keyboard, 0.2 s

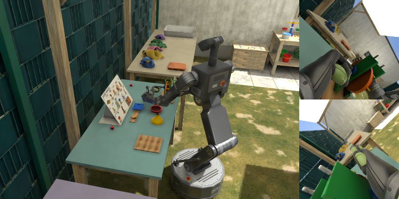R 207 1144 2246, -78 1 63, 63 0 78, 29, tips 56 104 74, 27 143 97, 4 153 102, -17 145 97, -40 123 85. L 148 1170 2160, 97 -4 25, 26 6 -96, 0, tips 21 -44 80, 17 -48 125, 6 -44 75, -10 -40 67, -22 -38 60. Base. Camera 1282, 1 52 86, 100 -2 0

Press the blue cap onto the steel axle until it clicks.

R> d3 f1 s1 x1 L> a3
